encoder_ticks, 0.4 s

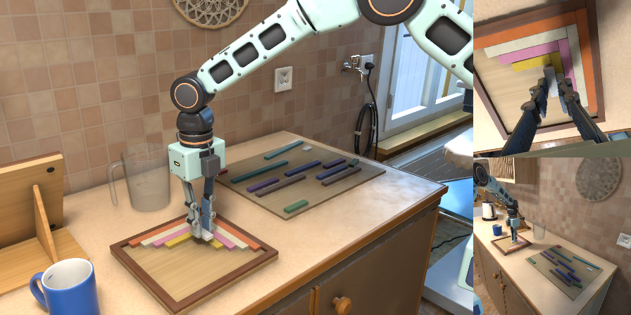R joints -35 47 -11 78 10 56 30, 554 281 62, 0 0 -100, -14 -99 0, 17. Torso joints 436. Base. Camera 38 783 513, 59 -71 -39, -77 -64 -1
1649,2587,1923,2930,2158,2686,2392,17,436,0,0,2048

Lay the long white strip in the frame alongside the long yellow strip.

1643,2590,1921,2931,2161,2676,2406,12,436,0,0,2048
